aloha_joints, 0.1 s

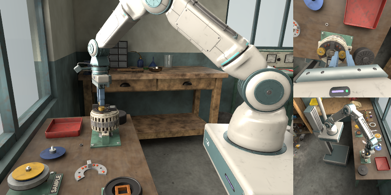R joints 14 45 -25 83 21 57 109, 576 -289 153, 0 0 -100, 46 -89 0, 22. Torso joints 525. Base. Camera 367 554 412, 1 -96 -27, -100 -2 2
[0.240, 0.783, -0.431, 1.449, 0.365, 0.991, 1.905, 0.20, 0.525, 0.000, 0.000, 0.000]

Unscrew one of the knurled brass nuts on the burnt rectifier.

[0.321, 0.761, -0.306, 1.449, 0.258, 0.975, 1.426, 0.00, 0.525, 0.000, 0.000, 0.000]
